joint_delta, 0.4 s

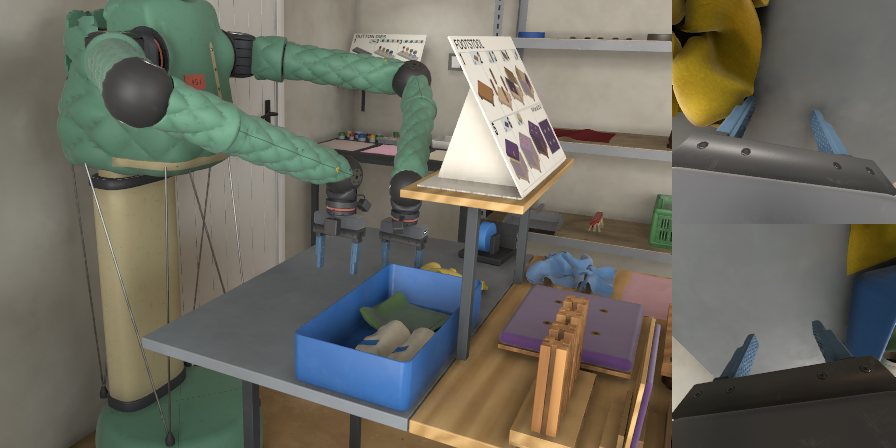R joints 89 44 -114 113 76 -73 -17, 670 -191 874, 0 -10 -99, 100 -1 0, 76. L joints 85 24 -115 94 -96 64 -20, 745 16 815, -3 0 -100, -100 4 3, 76. Torso joints 762. Base. Camera 1311 -1423 1385, -44 85 -28, 88 47 2

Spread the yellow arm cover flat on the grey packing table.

L503517493521495500431499 B500500500
